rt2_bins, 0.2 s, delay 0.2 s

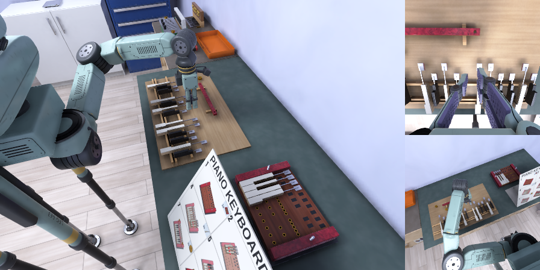R 623 172 102, 0 0 -100, 0 -100 0, 19. Base. Camera 497 -503 641, 16 66 -73, 96 -28 -4

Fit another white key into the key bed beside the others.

0 116 164 128 128 128 128 214 128 128 128
